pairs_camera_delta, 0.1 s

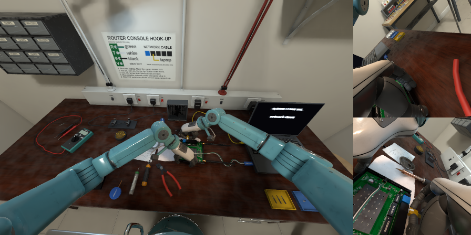R 59 119 652, -2 71 70, -95 -23 21, 0, tips 11 36 106, 18 58 108, 6 41 64. L 36 217 564, 0 70 72, -97 -17 16, 45, tips 17 -18 125, 21 -77 126, 7 -79 125. Base. Head 3 47. Camera 1324, 0 -69 -73

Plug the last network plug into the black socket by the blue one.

R: position x=-2 y=+8 z=-3 rotation rx=-0.4 ry=+0.0 rz=-0.4 thumb thumb_x=+9 thumb_y=+16 thumb_z=-9 index index_x=+4 index_y=-16 index_z=-11 middle middle_x=+0 middle_y=+0 middle_z=+0 | L: position x=+0 y=-7 z=+5 rotation rx=+0.8 ry=-0.3 rz=-0.7 grip=+1 thumb thumb_x=-8 thumb_y=+2 thumb_z=+0 index index_x=+0 index_y=+0 index_z=+0 middle middle_x=-3 middle_y=+2 middle_z=+0 | base forward=+0 left=+0 turn_left=+0.0 | head pan=-0.1 tilt=+0.0
